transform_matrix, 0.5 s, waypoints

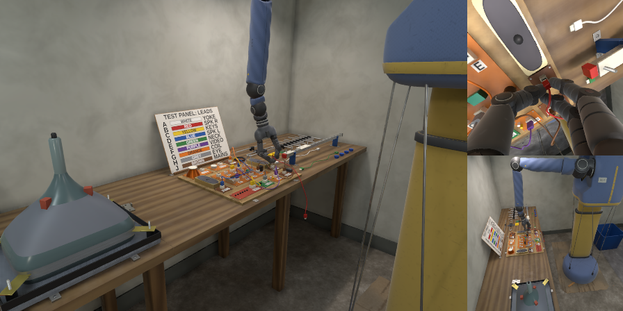R -60 -780 787, -18 22 -96, -89 38 26, 0, tips 0 -9 175, 15 16 179, -15 0 174. Base. Camera 956 209 1232, -59 -75 -29, -79 61 0
matrix: -0.422 -0.888 -0.183 -0.060 -0.899 0.382 0.216 -0.780 -0.122 0.255 -0.959 0.787; gripper: 0.000; thumb: 0.000 -0.009 0.175; index: 0.015 0.016 0.179; middle: -0.015 0.000 0.174
base: 0.000 0.000 0.000

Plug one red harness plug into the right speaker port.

matrix: -0.422 -0.888 -0.183 -0.060 -0.899 0.382 0.216 -0.778 -0.122 0.256 -0.959 0.781; thumb: 0.000 0.014 0.162; index: 0.015 -0.010 0.168; middle: -0.015 -0.010 0.169
